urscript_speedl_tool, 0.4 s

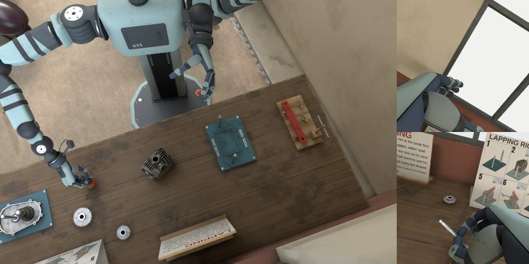R -437 1232 218, 58 81 4, 7 0 -100, 0, tips 16 31 91, 16 43 91, 6 38 52, -8 37 46. L -44 782 374, -62 15 -77, -78 -1 63, 81, tips 13 10 103, 18 -89 104, 3 -89 105, -11 -90 102. Base. Camera 1335, -2 95 31, 100 2 0

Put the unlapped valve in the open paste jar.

speedl(in_tool([-0.003, 0.002, 0.009, 0.00, 0.00, 0.00]), a=5) # right
rq_move(255) # right
set_thumb([0.000, 0.000, 0.000]) # right
set_index([0.000, 0.000, 0.000]) # right
set_middle([0.000, 0.000, 0.000]) # right
set_ring([0.000, 0.000, 0.000]) # right
speedl(in_tool([0.000, 0.000, 0.000, 0.00, 0.00, 0.00]), a=5) # left
rq_move(0) # left
set_thumb([0.000, 0.000, 0.000]) # left
set_index([0.000, 0.000, 0.000]) # left
set_middle([0.000, 0.000, 0.000]) # left
set_ring([0.000, 0.000, 0.000]) # left
set_base([0.000, 0.000, 0.000])
